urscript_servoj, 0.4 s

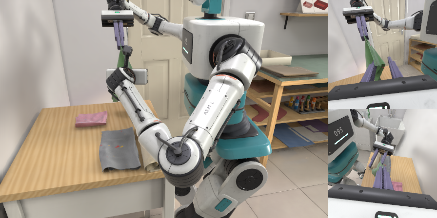R joints 94 60 -67 106 -44 79 -45, 384 -115 1112, -11 76 -64, 99 14 0, 2. L joints 44 44 -50 124 114 -43 -46, 336 -57 1021, -10 -98 -17, -99 10 0, 40. Torso joints 305. Base. Camera 292 841 1270, -7 -91 -41, -100 8 0
servoj([1.6377, 1.0513, -1.1642, 1.8569, -0.7599, 1.3874, -0.7785]) # right
rq_move(250) # right
servoj([0.7727, 0.7633, -0.8762, 2.1654, 1.9923, -0.7518, -0.7985]) # left
rq_move(175) # left
set_torso([0.305])
set_base([0.000, 0.000, 0.0000])

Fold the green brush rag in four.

servoj([1.6374, 1.0516, -1.1639, 1.8570, -0.7598, 1.3874, -0.7797]) # right
rq_move(255) # right
servoj([0.7763, 0.7588, -0.8775, 2.1608, 1.9905, -0.7529, -0.7964]) # left
rq_move(193) # left
